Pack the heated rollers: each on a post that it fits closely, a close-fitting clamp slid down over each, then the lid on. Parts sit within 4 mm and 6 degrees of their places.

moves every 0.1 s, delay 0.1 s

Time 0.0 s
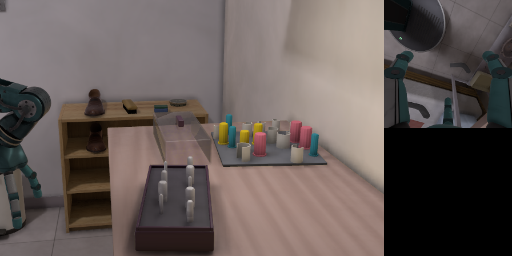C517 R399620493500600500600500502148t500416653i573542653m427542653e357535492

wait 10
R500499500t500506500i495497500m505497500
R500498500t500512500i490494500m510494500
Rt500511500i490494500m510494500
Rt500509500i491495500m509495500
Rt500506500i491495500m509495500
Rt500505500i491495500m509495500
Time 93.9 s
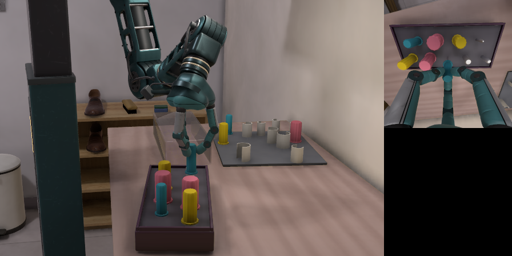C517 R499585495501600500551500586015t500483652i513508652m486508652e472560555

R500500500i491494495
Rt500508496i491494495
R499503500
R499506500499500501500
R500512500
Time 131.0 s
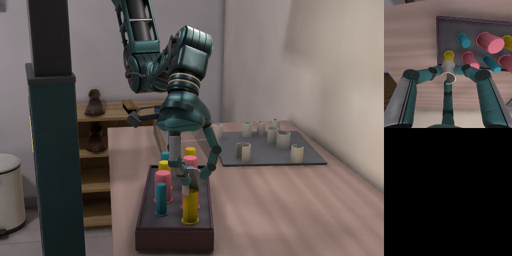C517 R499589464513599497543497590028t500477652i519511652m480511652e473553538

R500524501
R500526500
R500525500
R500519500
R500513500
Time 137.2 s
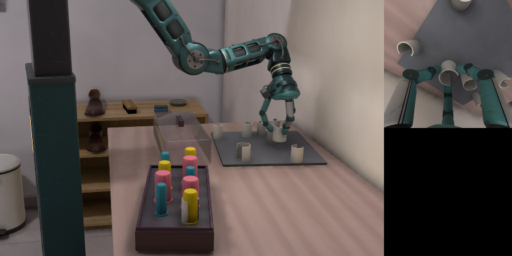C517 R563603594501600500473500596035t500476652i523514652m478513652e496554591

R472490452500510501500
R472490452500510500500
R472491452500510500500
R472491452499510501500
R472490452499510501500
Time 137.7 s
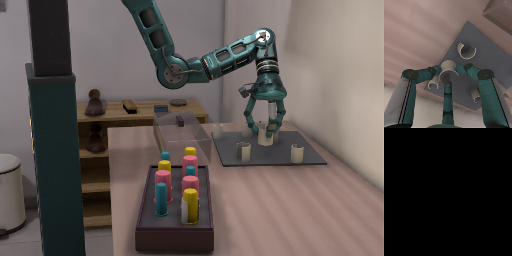C517 R548597567500600500492500600035t500476652i523514652m478513652e484560580

R472490452499511500500
R473490452500511500500
R473490452500510501500
R473490452499510501500
R472491452499510500500
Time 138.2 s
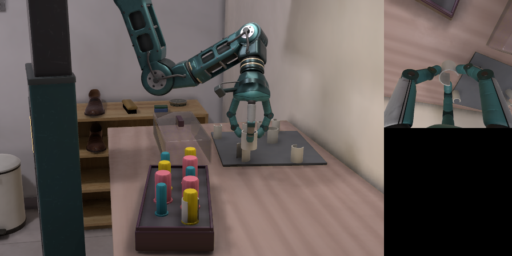C517 R534592541500600501512499599035t500476652i523514652m478513652e477562572

R472490452499510500500
R472490452499510501500
R473490452499510501500
R473490452499510500500
R473490452500510500500
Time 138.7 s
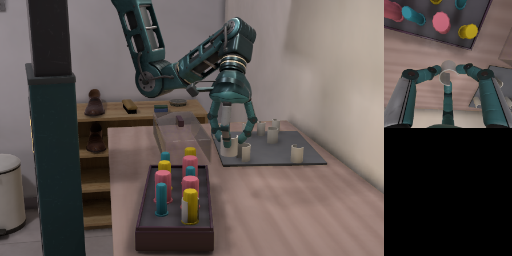C517 R519587514501600500530500595035t500476652i523514652m478513652e476561563

R472490452500510501500
R472490452499510501500
R473490453499510500500
R474493455499510500500t500510496i486493494m514493494
R476497459499509500500
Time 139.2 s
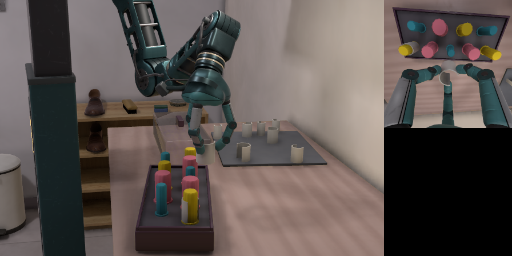C517 R504582488501600501548499588035t500476652i523514652m478513652e477557549

R483504471i486493494m514493494
R491510484499502501500i486493494m514494494
R497508494i486493494m514494494
Ri486493494m514494494
Ri486493494m514494494
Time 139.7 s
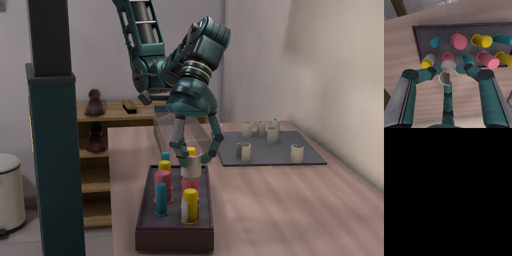C517 R499584480500600500552500585035t500476652i523514652m478513652e476555544

Ri486493494m514494494
R499501500i486493494m514494494
R499503499501500499500i486493494m514494494
R499506499i486493494m514494494
R500511499501500500500i486493494m514494494
R500516500i486493494m514494494
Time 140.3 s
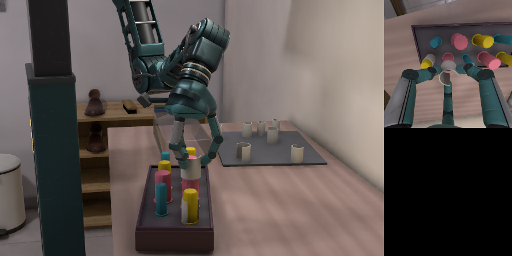C517 R499586479501600501552499586035t500476652i523514652m478513652e476556545

R500520500i486493494m514494494
R499525501i486493494m514494494
R500526500i486493494m514494494
R500525500i486493494m514494494
R500519500i486493494m514494494
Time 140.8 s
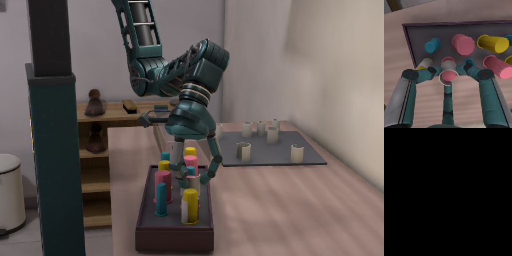C517 R499598479500600501552499586035t500476652i523514652m478513652e474557547

R500513500i486493494m514494494
R500506500i486493494m514494494
Ri486493494m514494494
Ri486493494m514495494
R500502500i486493494m514495494
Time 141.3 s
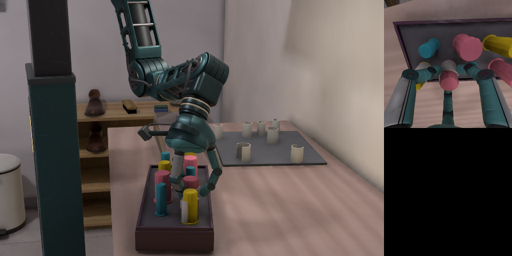C517 R499602479500600501552499585036t500475652i524514652m477513652e473558548

Rt500507497i489495496m511496496
Rt500502499i496498499m504499499
R500501500t500499500i501500500m499500500
Rt500499500
R500499500t500498500i502501500m499501500
R500491500t500498500i502501500m498501500
R500480501t500493500i505503500m495503500
R503470507t500492500i506504500m493504500
R506466515500499500500i504503500
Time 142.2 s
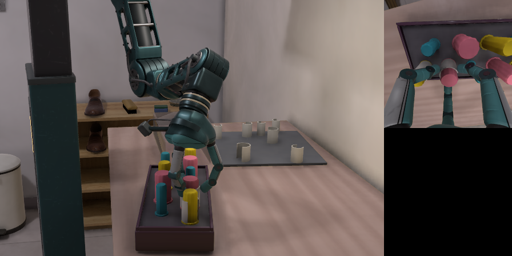C517 R499597480500600501552499585046t500469652i528516652m474515652e474557547

R512476529500496500500
R517491542500493500500
R519501549501492500500t500499500
R519505550501492500500
R519507549500491500500
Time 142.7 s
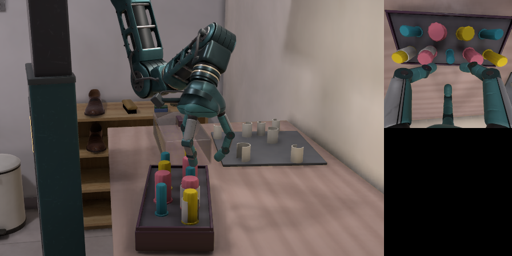C517 R507589499500600501543499590055t500465652i531518652m469518652e473561559

R519508547500491500500
R519508547501491500500
R519508548501492500500
R519508548501492500500
R520507548501491499500
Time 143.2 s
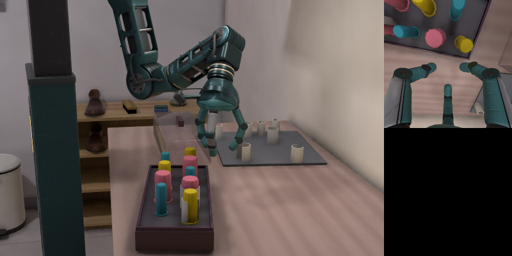C517 R517593526500600500528500596055t500464652i531518652m469518652e469564571

R519507548500491499500
R519507548500490500500
R519508548501489500500
R519508548501488500500
R520508547501488500500
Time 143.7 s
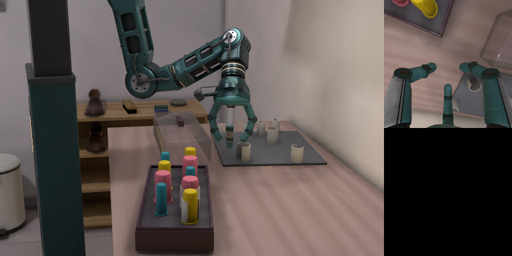C517 R526597552500600500509500600055t500464652i531518652m469518652e468564577

R520508547501488499500
R518510544501491499500
R515513538
R510514525501501500500
R506514512501503500500
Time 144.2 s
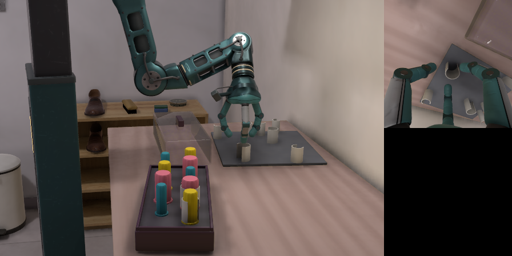C517 R535603575500600500494500600055t500464652i531518652m469518652e472564582

R503509504501503500500
hold
hold
hold
R500506500500501500500t500504500i496498500m503498500
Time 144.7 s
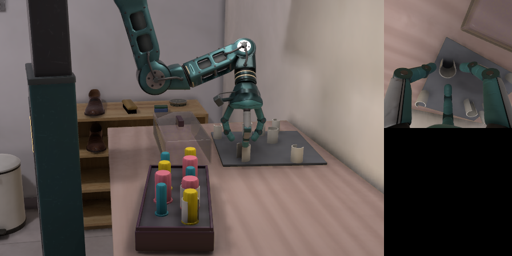C517 R536606577500600500498500600055t500464652i531518652m469518652e473563582

R500512499499502500500
R500514499499502499500t500504500m503498500
R499512500t500504500i496498500m503498500
R499507500500501500500t500504500i496498500m503498500
R500502500t500504500m503498500
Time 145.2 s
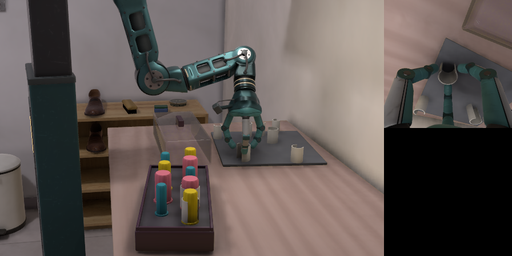C517 R536612577500600500500500600043t500470652i526515652m473515652e472564582

Rt500504500i496498500m503498500
Rt500504500i496498500m503498500
Rt500504500m503498500
R500498500t500501499i498499499m502499499
R500493500500497500500t500505498i492496497m507496497
R500485500500494500500t500509496i487493494m512493495
